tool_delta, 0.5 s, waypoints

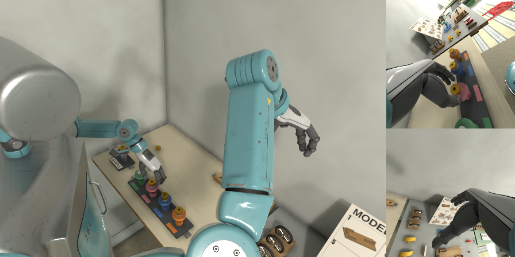R 200 375 440, 0 100 0, 98 0 22, 96, tips 15 -12 123, 21 106 124, 4 106 125. L -136 775 722, 0 100 0, -88 0 47, 41, tips 15 -17 124, 24 -73 125, 6 -73 125. Base. Camera 1670, 2 59 81, 100 -3 0

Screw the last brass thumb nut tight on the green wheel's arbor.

R500500500 L435540484500501487497t500498500i500500500m500500500 B500500500
